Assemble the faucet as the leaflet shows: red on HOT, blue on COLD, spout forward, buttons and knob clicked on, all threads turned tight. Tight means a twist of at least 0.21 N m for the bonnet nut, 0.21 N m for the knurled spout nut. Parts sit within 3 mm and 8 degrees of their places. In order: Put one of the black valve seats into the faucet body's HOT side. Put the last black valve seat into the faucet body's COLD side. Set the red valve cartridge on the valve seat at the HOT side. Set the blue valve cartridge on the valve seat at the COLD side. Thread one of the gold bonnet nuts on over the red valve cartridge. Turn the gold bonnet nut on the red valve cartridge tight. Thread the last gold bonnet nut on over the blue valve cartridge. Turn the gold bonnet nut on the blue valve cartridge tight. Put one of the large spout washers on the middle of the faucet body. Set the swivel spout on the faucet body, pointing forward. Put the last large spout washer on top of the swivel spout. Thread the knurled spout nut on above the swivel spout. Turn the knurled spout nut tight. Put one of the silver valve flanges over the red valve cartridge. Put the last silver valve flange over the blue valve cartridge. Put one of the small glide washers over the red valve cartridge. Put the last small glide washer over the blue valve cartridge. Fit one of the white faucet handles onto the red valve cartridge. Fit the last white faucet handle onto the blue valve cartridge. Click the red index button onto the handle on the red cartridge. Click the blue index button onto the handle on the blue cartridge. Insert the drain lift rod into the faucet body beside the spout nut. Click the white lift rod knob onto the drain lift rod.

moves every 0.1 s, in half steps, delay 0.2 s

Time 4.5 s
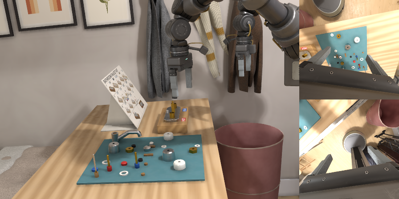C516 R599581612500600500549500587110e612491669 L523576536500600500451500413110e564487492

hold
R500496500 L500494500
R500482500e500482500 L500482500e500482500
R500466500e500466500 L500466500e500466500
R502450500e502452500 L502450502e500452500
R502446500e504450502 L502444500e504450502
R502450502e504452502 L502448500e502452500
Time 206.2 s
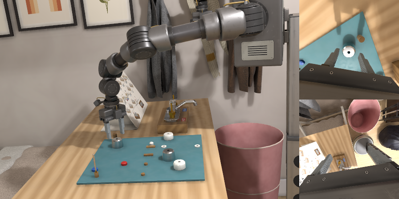C516 R574546729500600500599500486110e631472749 L451631587500600500575500566060e491531551

hold
L502512498
L502526496
L504536496
L502534498
L500524498
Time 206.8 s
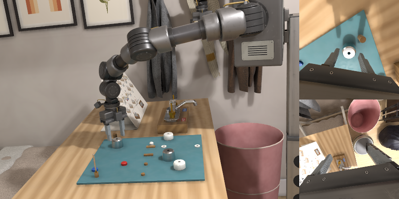C516 R574546729500600500599500486110e631472749 L452635586500600500575500566060e491534552

L500516498
L500508500
hold
hold
L500500500500500500483
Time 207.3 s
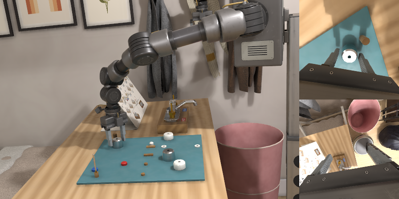C516 R574546729500600500599500486110e631472749 L452639586500600500575500566060e492536553

hold
hold
hold
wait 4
L504472502
L512442509500498500500
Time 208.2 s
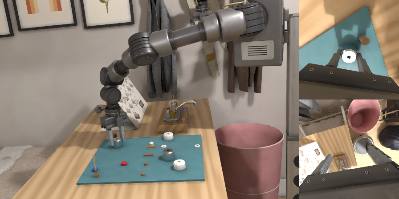C516 R574546729500600500599500486110e631472749 L452639586500600500575500566047e492536553

L535416524500488500500
L564414541500478500500
L589422561500468500500
L606438572500462498500
L616450578500458498500e499474526
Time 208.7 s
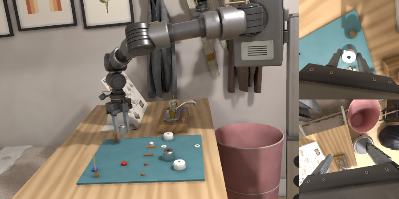C516 R573546728501600500599499486110e631472749 L460624592499600500568501574047e491527547

L616456580500456498500e502464544
Re500502500 L616458580500456498500e505456564
L620460580500456498500e510458579
L618458578500460498500e515452589
L612462576500466498500e519462589
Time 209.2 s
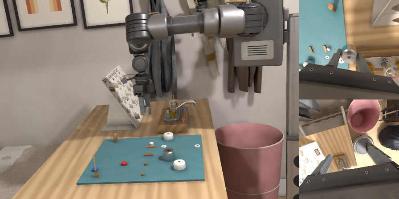C516 R573546729501600500599499486110e631472750 L488612611499600500537500593047e491518554

L597474565500476498500
L581488552500484498500e520486569
L556500539e519480557
L535512522
L515512511500500500500
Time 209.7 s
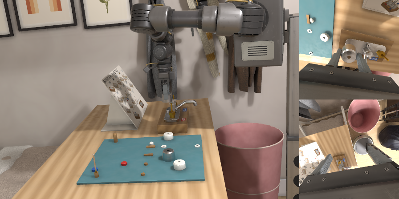C516 R574546729500600500599500486110e631472749 L513605628500600500515500599047e495511573

L506506502
hold
hold
hold
hold
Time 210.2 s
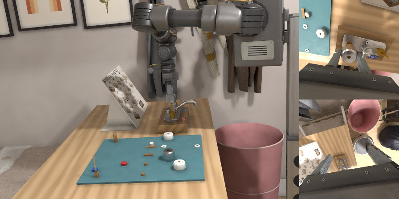C516 R573546729500600500599500486110e631472749 L516607629500600500514500599047e497510579

hold
L500502500
L498506500
L500510500
L500512500
L500512500
L500512500
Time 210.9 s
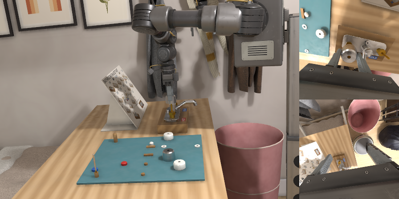C516 R574546729500600500599500486110e631472749 L516608630500600500514500599047e496511579

L500512500
L500512500
L500512498
L500512498
L500512498
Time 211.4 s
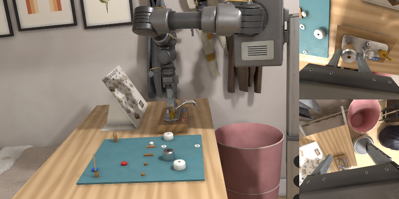C516 R574546729500600500599500486110e631472749 L516611630500600500514500599047e496513579

L500512500
L500510500
L500510500
L500512500
L500512500
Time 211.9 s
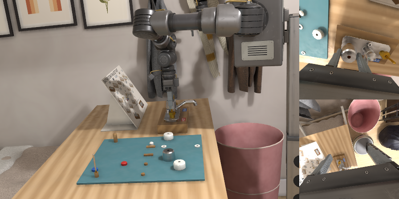C516 R574546729500600500599500486110e631472749 L516614629500600500514500599047e496516580

L502512500
L502512500
L500512498
L498512498
L500512500
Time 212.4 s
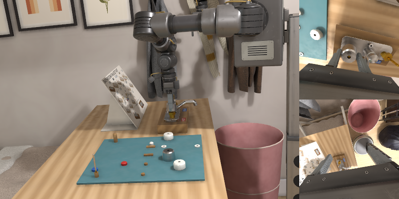C516 R574546729500600500599500486110e631472749 L516618630500600500514500599047e496518580

L500512500
L500512500
L500512500
L500512500
L500510500
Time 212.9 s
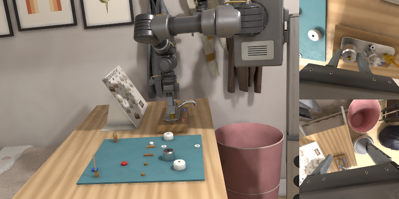C516 R574546729500600500599500486110e631472749 L516621630500600500514500599047e497521581

L500510500
L502512500
L500512498
L500512498
L500512500
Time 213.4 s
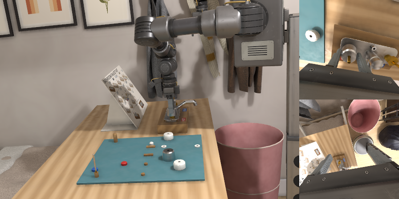C516 R574546729500600500599500486110e631472749 L516624630500600500514500599047e497523581

L500512500
L500512500
L500508498
hold
hold
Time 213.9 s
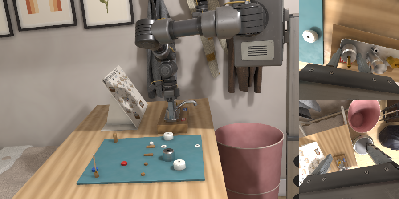C516 R574546729500600500599500486110e631472749 L516627630500600500514500599047e497525581

L500502500500500500510
hold
hold
hold
hold
hold
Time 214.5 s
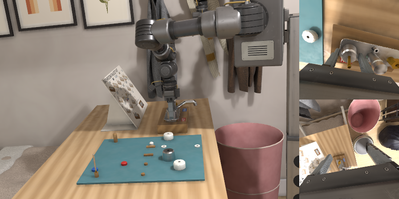C516 R574546729500600500599500486110e631472749 L516627630500600500514500599057e497526581

L502474498
L500448496
L499420488e493436482
L497412474e490426467
L493424446e485436443
L488452415e480456419
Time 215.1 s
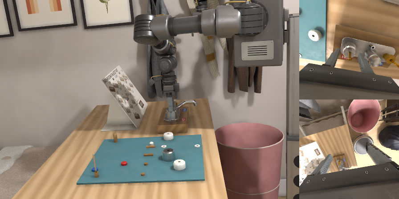C516 R573546729500600500599499486110e631472749 L516618629500600500514500599057e496519579

L486490389
L485514373
L483530365
L485536365
L485536369e503524370
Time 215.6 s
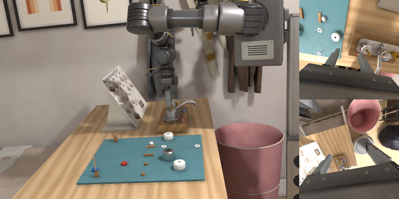C516 R574546729500600500599500486110e631472750 L512610604500600500514500599057e491512552

L485536369e513522366
L485536367e523524363
L485538367e533524364
L485538373e547532362
L486538383e557542371
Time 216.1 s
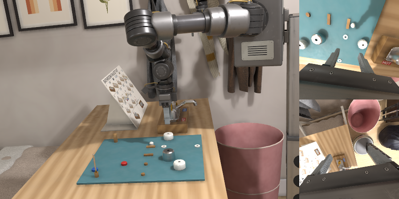C516 R574546729500600500599500486110e631472750 L509618574500600500514500599057e493517524

L487538399
L490538421
L495534452
L497528476
L499516490
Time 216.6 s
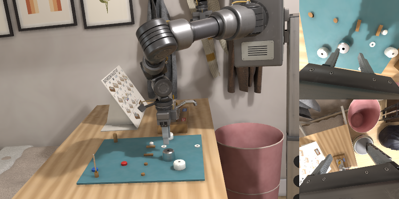C516 R574546728500600500599500486110e631472750 L505628546500600500514500599057e506526494

hold
hold
L500500500
hold
hold
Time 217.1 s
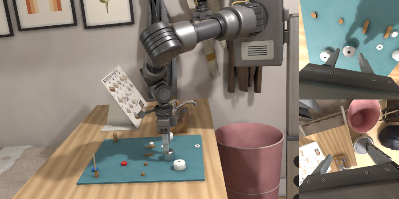C516 R573546729500600500599500486110e631472750 L505631544500600500514500599057e507527493

hold
L502514500
L504526500
L504534498
L502530500e497514510
L502524500e497510510
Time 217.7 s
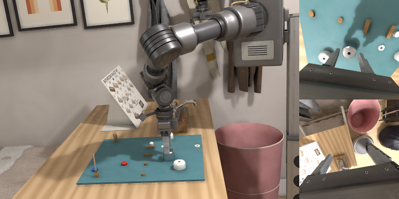C516 R574546729500600500599500486110e631472750 L506635544500600500514500599057e507529494

L500516500e498504506
L502510500
hold
hold
hold
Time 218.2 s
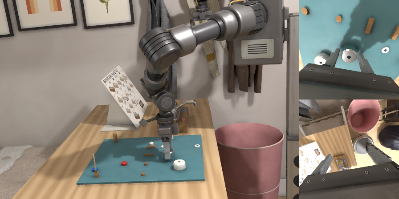C516 R573546729500600500599499486110e630471750 L506639544500600500514500599057e506531496

L500500498500498500485
hold
L500500500
hold
hold
hold
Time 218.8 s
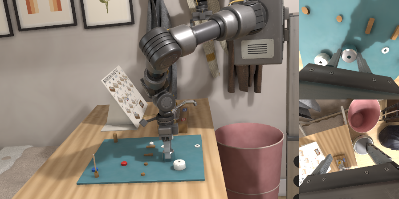C516 R574546729500600500599500486110e631471750 L506639544500600500513500599047e506531495

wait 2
L500478504
L499456514
L494442548
L492446584
L488450616
L485456631e443476625
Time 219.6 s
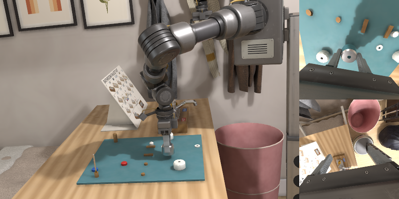C516 R574546728500600500599500486110e630471750 L505633547500600500513500599047e505528497

L485462639e449474636
L487464637
L489464636
L487462636
L487464638
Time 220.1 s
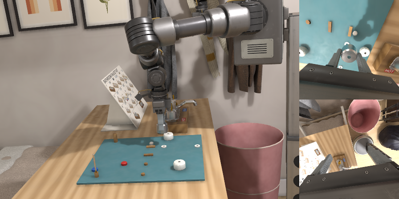C516 R573546729501600500599499486110e630471750 L502622579500600500513500599047e492522527

L487466636e501476626
L491464638
L497462638
L513462637
L527464632e538474624
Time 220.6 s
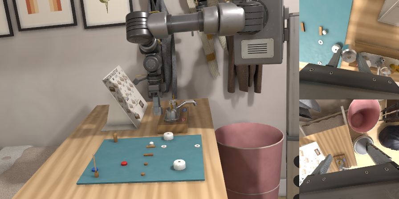C516 R573546729500600500599500486110e630471750 L499613613500600500513500599047e491517559

L545464629e548462623
L556466621e556464617
L566470616
L571478606
L564496587
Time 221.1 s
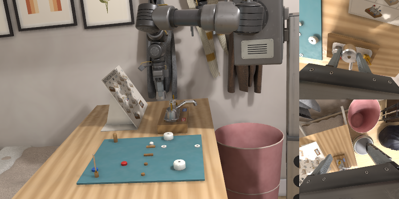C516 R573546729501600500599499486110e630471750 L507604646500600500513500599047e501510590

L550512569
L530526544
L515528521
L504520506
hold
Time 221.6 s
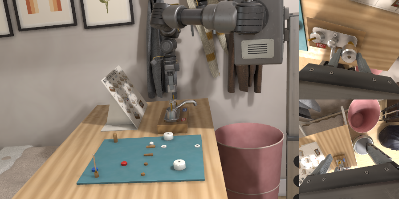C516 R574546729500600500599500486110e630471750 L521605667500600500513500599047e515513611

hold
hold
hold
hold
hold
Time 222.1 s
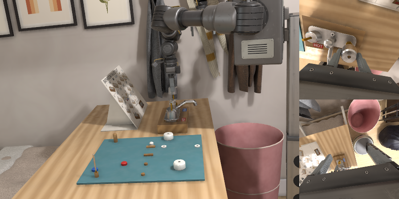C516 R574546729500600500599500486110e631471750 L521607667500600500513500599047e516514611

hold
L500502498
L500506498
L500510500
L500512500
L500512500
L500512498
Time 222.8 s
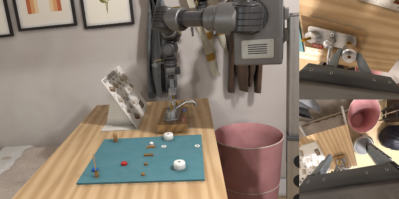C516 R574546729500600500599500486110e631471750 L521608667500600500513500599047e516515611

L500512498
L502512500
L500512500
L500512500
L500512500
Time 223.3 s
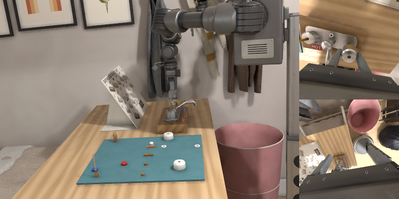C516 R574546729500600500599500486110e631471750 L521611667500600500513500599047e516517611

L500512500
L500512500
L500510500
L500510498
L500512498
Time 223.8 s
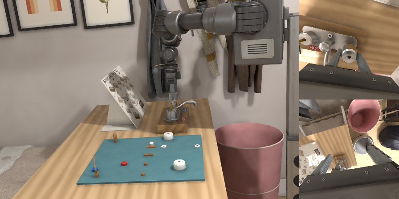C516 R574546729500600500599500486110e631471750 L521614667500600500513500599047e516519612

L500512498
L502512500
L502512500
L502512500
L500512500
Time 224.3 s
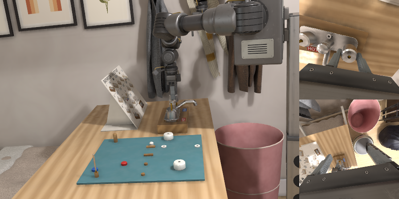C516 R573546729500600500599500486110e631471750 L521617667500600500513500599047e516522612

L500512500
L500512500
L500512498
L500512498
L500512500
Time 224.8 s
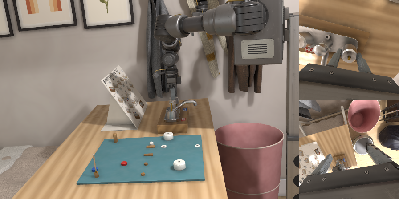C516 R574546729500600500599500486110e631471750 L521621667500600500513500599047e517524612

L500510500
L500510500
L500512498
L500512498
L500512500
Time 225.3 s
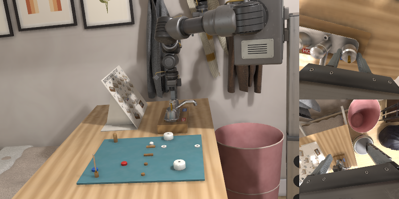C516 R574546729500600500599500486110e631471750 L521624667500600500514500599047e518526613

L500512500
L500512500
L500508500
hold
hold
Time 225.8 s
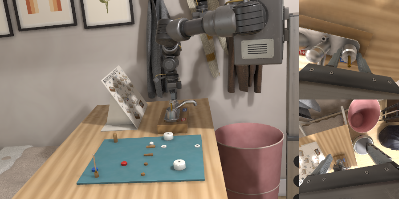C516 R574546729500600500599500486110e631471750 L521627667500600500513500599047e518528613

L500502500500500500510
hold
hold
hold
hold
hold
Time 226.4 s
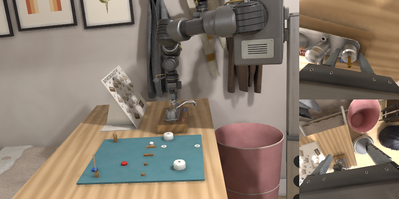C516 R574546729500600500599500486110e631471750 L521627667500600500513500599057e518529613

L500474498
L498446498
L490420491
L483416481e475430477
L458434458e462442456
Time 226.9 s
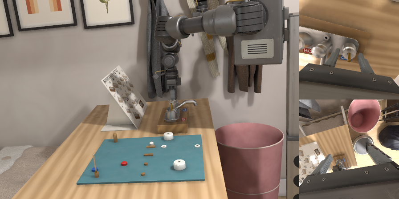C516 R574546729500600500599500486110e631471750 L521620667500600500513500599057e517525612

L433462432500500498475
L417496412
L413516397
L426530382498500500500
L449532373
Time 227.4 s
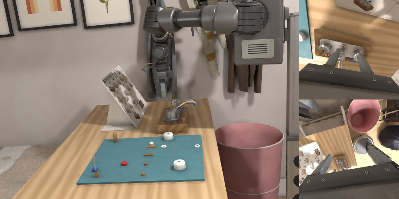C516 R574546729500600500599500486110e631471750 L507610653500600501513499599047e506514599

L475532369e456508388
L493532363e460504382
L505532362
L509532362500500500500
L511532362
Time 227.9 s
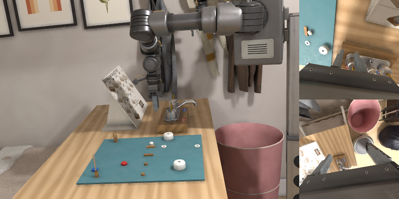C516 R574546729500600500599500486110e631471750 L498618617500600500514500599032e492517565

L513532363
L513536368
L512540378e508520390
L509546400
L508550426e514538431
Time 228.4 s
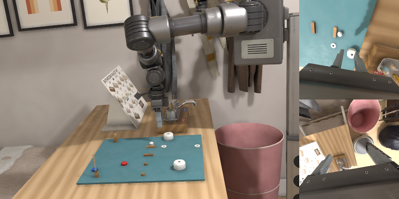C516 R573546729500600500599500486110e631471750 L501626587500600500514500599032e491521540

L504546458e514550453
L501538478
L500522492
hold
hold
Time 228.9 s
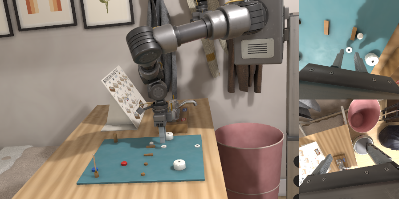C516 R573546728500600500599500486110e630471750 L502637573500600500514500599032e494531525

hold
L500500500
hold
hold
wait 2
L500510500
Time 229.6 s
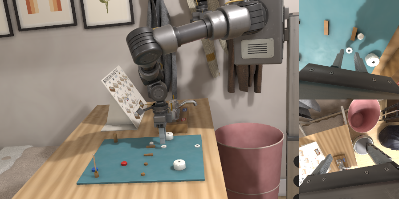C516 R573546729500600500599500486110e630471750 L502637573500600500514500599032e494531525

L500520500
L500524500
L500522500
L500518500
L500512500
L500506500
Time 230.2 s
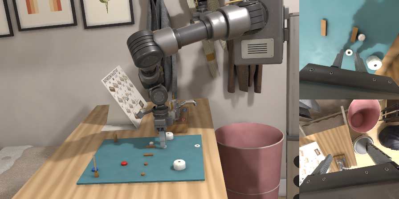C516 R573546729500600500599500486110e630471750 L502642573500600500514500599032e494535525

hold
hold
L500500500500500500481
hold
hold
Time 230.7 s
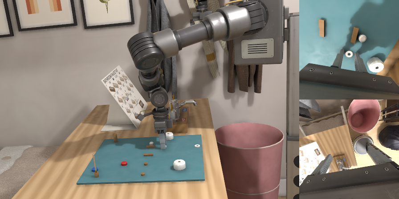C516 R574546729500600500599500486110e630471750 L502643573500600500514500599032e494535526

hold
hold
hold
L502474502
L503444510
L508418536
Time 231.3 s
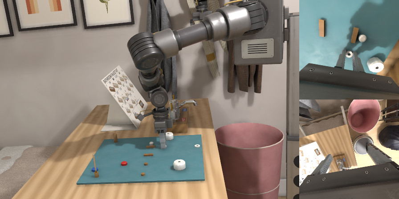C516 R574546729500600500599500486110e630471750 L502643573500600500514500599021e494535526

L517410567e481438557
L523416597
L528428616
L532440624
L531444628
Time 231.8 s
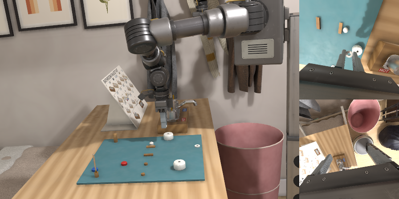C516 R574546728500600500599500486110e630471750 L505624587500600500514500599021e491523535

L532450624e510466623
L530454618e516466613
L527466604e521474599
L521480587
L513496559
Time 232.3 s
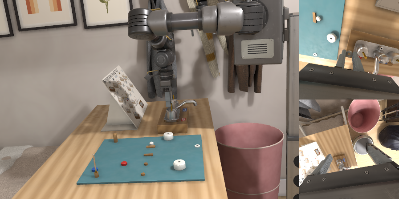C516 R574546729500600500599500486110e630471750 L513611618500600500514500599021e492515565

L508510534
L503510514
hold
hold
L500500500
